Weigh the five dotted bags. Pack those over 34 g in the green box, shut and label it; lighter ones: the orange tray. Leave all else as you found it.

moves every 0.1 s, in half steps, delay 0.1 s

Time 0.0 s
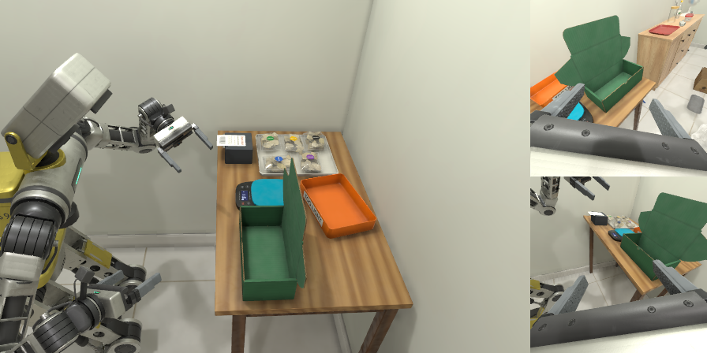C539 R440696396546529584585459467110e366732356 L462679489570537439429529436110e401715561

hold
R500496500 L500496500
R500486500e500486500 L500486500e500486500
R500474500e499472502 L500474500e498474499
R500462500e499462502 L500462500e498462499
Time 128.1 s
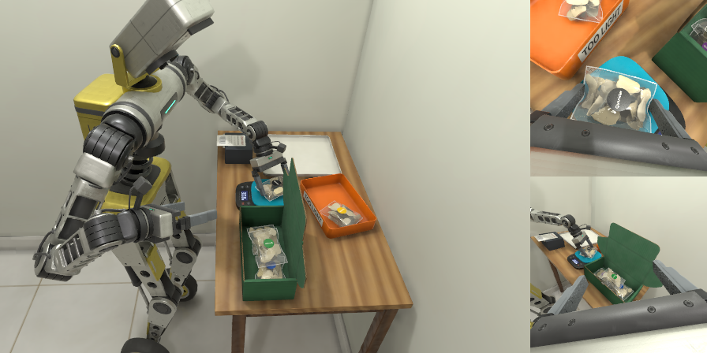C539 R474659414572529563569459440110e391695403 L527731519537582455422500437109e462690599

L500500500500500500490
L500500500499500502490
L500500500499500502490
L500500500500500500490
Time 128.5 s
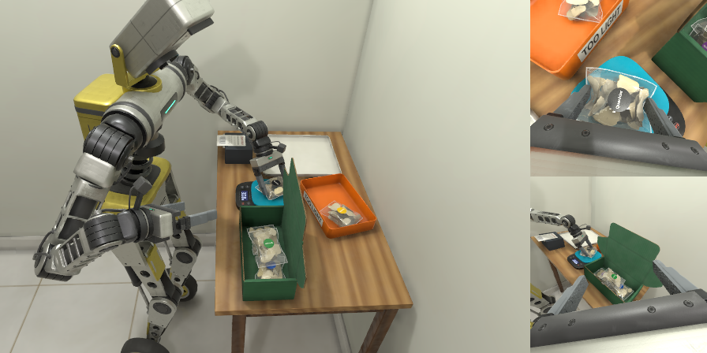C539 R474659414572529563569459440110e391695403 L527731519536582455422500437090e462690599

L500500500501500498490
L500502500500500500490
hold
L500500500502500501497
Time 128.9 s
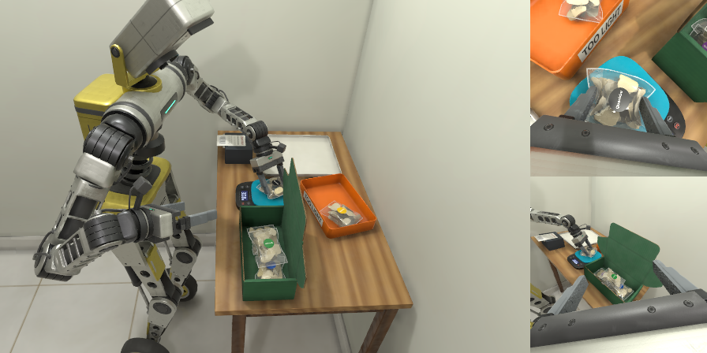C539 R474659414572529563569459440110e391695403 L527731519536582455422500437072e462690599

hold
hold
hold
hold
L500500500
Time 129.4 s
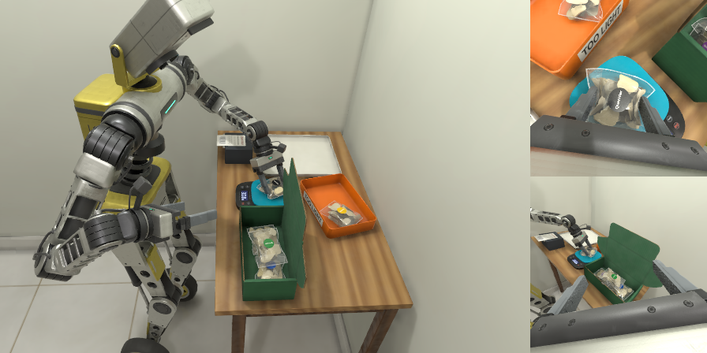C539 R474659414572529563569459440110e391695403 L527731519536582456422500437069e462690599

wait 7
L500472500
L503444502
L520438510499504502500
L541452518500510503500
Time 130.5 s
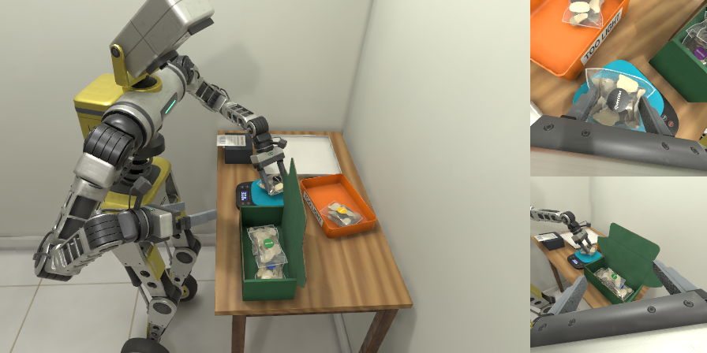C539 R474659414572529563569459440110e391695402 L527725519536582456422500437069e464688600

L568474516502518504500
L587490510502524504500
L598492503500528503500
L600488497502528501500
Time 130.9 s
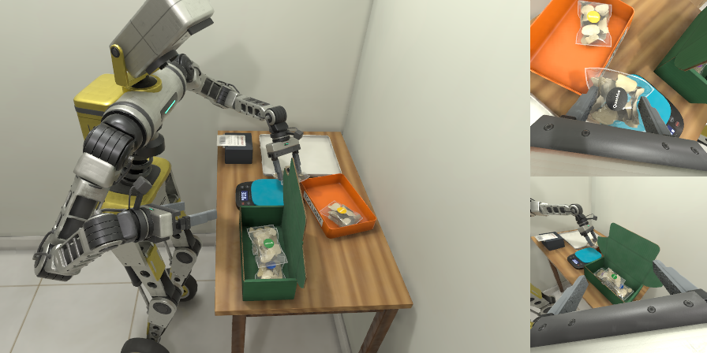C539 R474659414572529563569459440110e391695403 L541719522528583453415498447069e474684597

L596482491501524498500
L594478490501518498500
L591484488502512497500
L581492488501506496500
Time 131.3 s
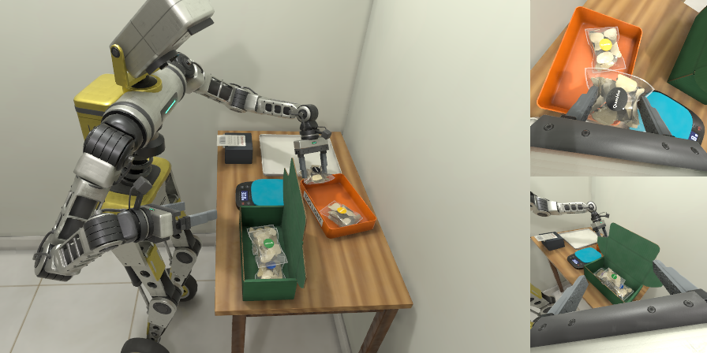C539 R474659414572529563569459440110e391695403 L562715520518584449407498464069e491680585

L553514492501502498500
L526530499501500498500
L509526502
hold
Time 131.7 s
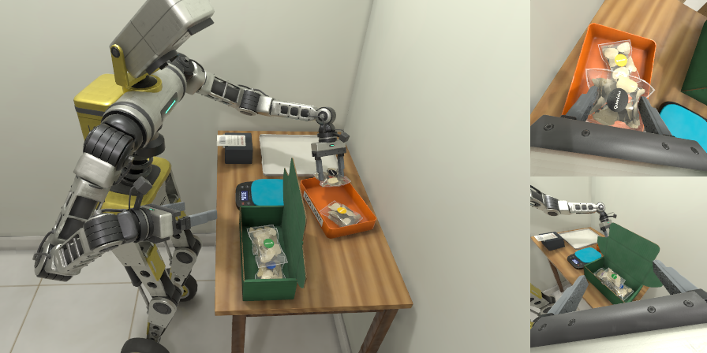C539 R474659414572529563569459440110e390695403 L575717518517584448406499467069e499677575

hold
hold
hold
hold
hold
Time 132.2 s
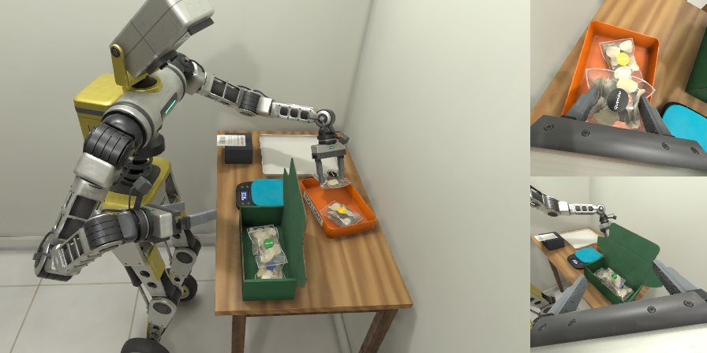C539 R474659414572529563569459440110e391695403 L575718518518584449406500467069e499677575

hold
hold
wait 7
L504530501500502500500
L507560500
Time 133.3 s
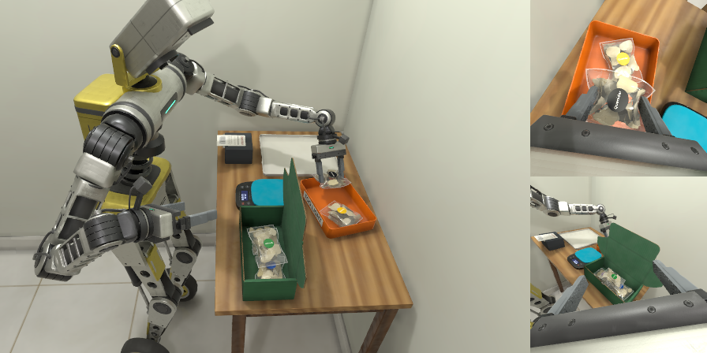C539 R474659414572529563569459440110e391695402 L575718518518584448406500467069e499677575

L506566499500502500500
L503554500
L500538500
L500524500
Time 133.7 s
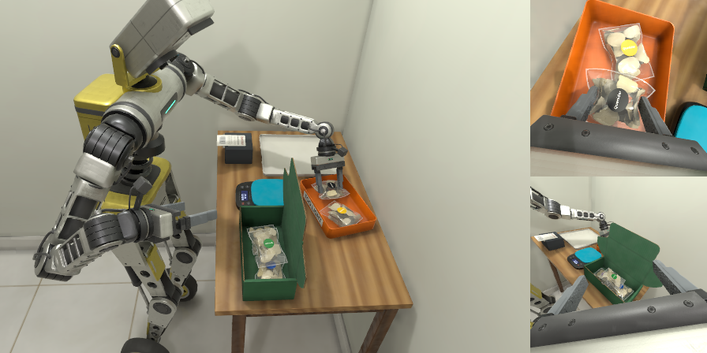C539 R474659414572529563569459440110e391695402 L576732518517584448405500468069e499679570

L500518500
L500516500500500500540
hold
L500502500
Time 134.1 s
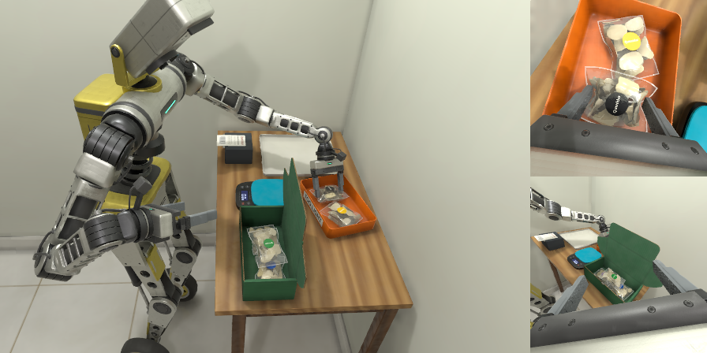C539 R474659414572529563569459440110e391695402 L576736519517584448405500468099e498680569

hold
hold
hold
hold
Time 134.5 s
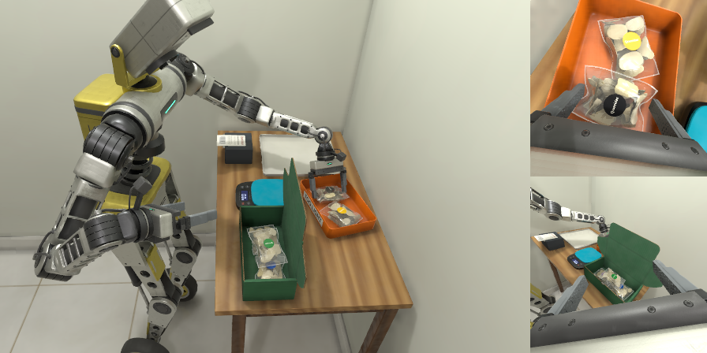C539 R474659414572529563569459440110e391695403 L576736518517584448405500468109e498681569

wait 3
L500474500
L500446500e500492513
L502424501e504486515
L500418500
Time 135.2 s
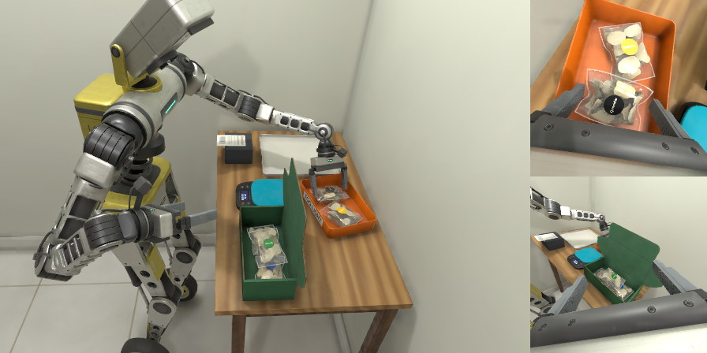C539 R474659414572529563569459440110e391695403 L576730518518584448405500468109e498680570

L500426500
L500444500
L500470500
L500490500
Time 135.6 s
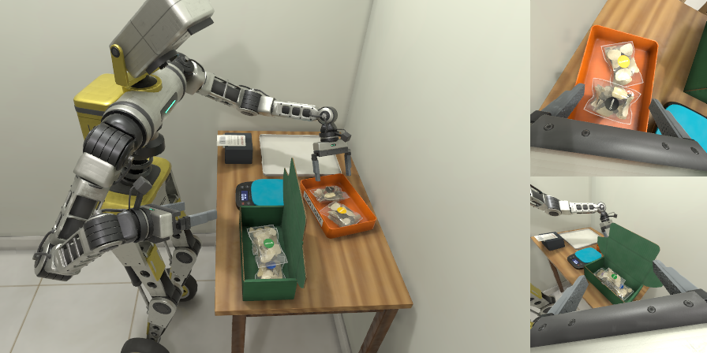C539 R474659414572529563569459440110e390695403 L576714518518584448405500468109e500676574

hold
hold
B499500501
B491500509
B476500522
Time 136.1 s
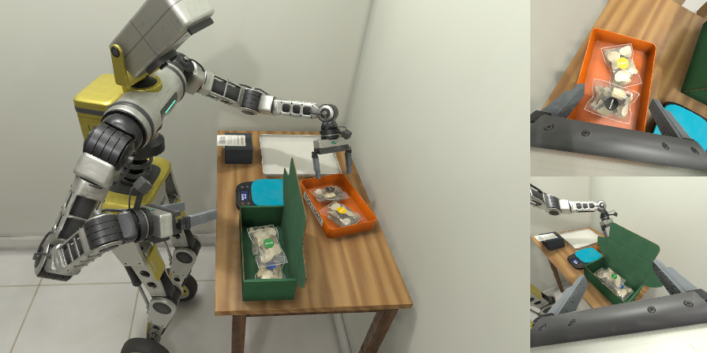C539 R474659414572529563569459440110e390695403 L576713519517584448405500468109e500675574

R496498502 L496498505 B460499535
B451498543
B451498544
B459498538
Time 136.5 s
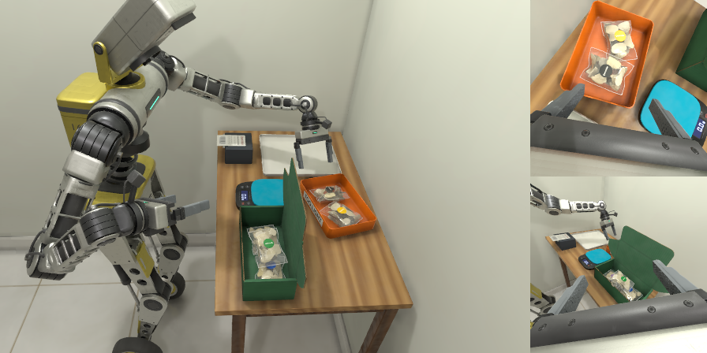C539 R467658422565529570574459447110e385695403 L558713536522584450409500459109e477675584

B473499525
hold
L505502496
L505504496
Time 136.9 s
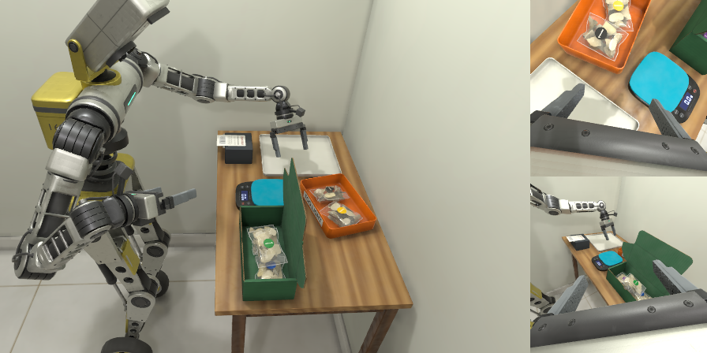C539 R459658428560529575578459453110e380695402 L541712549527584452412500452109e457675590

hold
hold
hold
R504506498500502500500 L500500497
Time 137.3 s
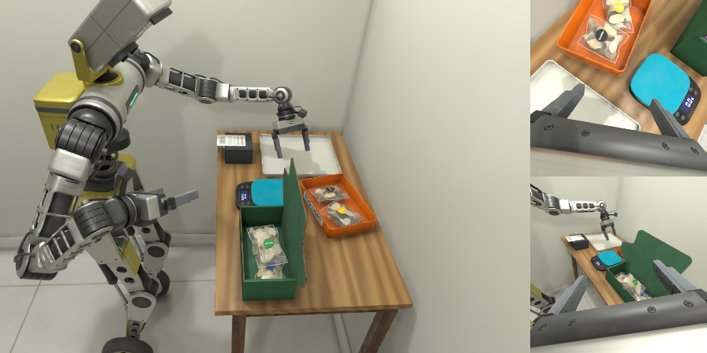C539 R460659428560529574578459453110e380695402 L543713548526584452412500452109e459675590

R513536490499512502500 L489496484502498501500
R524568478496522505500 L480494470505496504500
R531590471497526508500 L473490460508494503500
R539598467496530509500 L469488452508492503500
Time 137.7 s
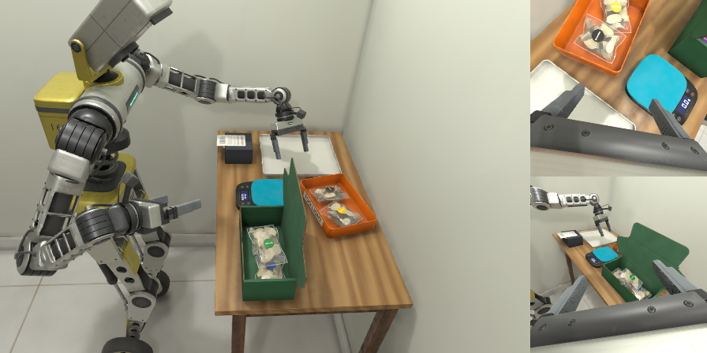C539 R463666426566531569575460447110e377697407 L541712545526585454413500451109e458676590

R544600468496528512500 L467488451506492505500
R547596467496526515500 L468486449505490504500
R552592466496522519500 L471484449503490502500
R558588468495518524460 L470482450500488503460
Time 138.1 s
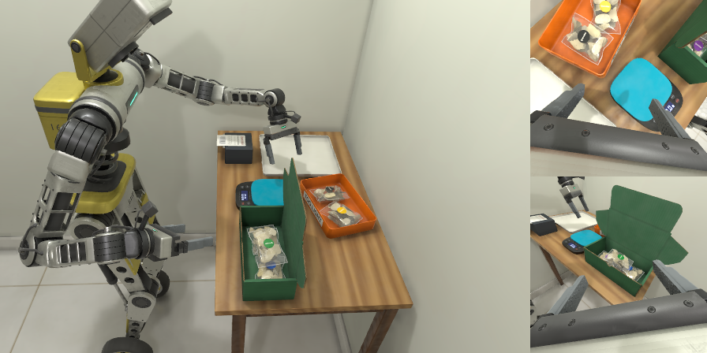C539 R473688419575539553566464433110e374701417 L534709534527588460417501445109e457677589

R570578470496512529460 L469480452500486503460
R579566471496506532470 L465478454502486501460
R585550463498500533500e599486434 L462478457500486500488
R586534454500498530500 L459478462500486500500
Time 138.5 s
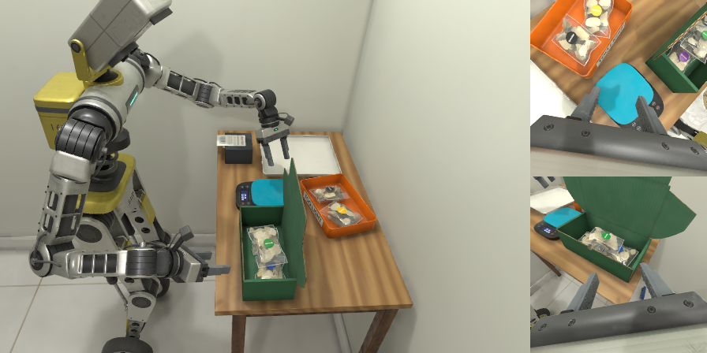C539 R488705412570555546566476429070e385701408 L527705524530588464422500437061e458679587

R585514446502496524500 L456476465500486500500e498514486
R582498439503494520500 L458478466500486500500
R580484435506494515500 L472484464499486502500
R578476438507494510500 L487492463499490502500
